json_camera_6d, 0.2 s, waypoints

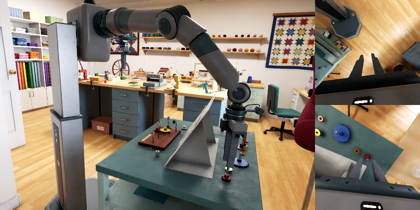R 262 206 726, -5 97 24, -7 24 -97, 37. L -292 -320 1686, -4 97 24, -46 -23 85, 31. Base. Camera 442, 4 -97 -24
{"right": {"position": [0.262, 0.206, 0.726], "rotation": [0.997, 0.064, -0.053, -0.067, 0.236, -0.969], "gripper": 0.037}, "left": {"position": [-0.292, -0.320, 1.686], "rotation": [-0.885, 0.073, -0.460, -0.464, -0.233, 0.855], "gripper": 0.031}, "base": [0.000, 0.000, 0.000]}

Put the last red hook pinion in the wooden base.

{"right": {"position": [0.262, 0.212, 0.727], "rotation": [0.996, 0.061, -0.057, -0.070, 0.231, -0.971], "gripper": 0.037}, "left": {"position": [-0.292, -0.320, 1.686], "rotation": [-0.885, 0.073, -0.460, -0.464, -0.233, 0.855], "gripper": 0.031}, "base": [0.000, 0.000, 0.000]}
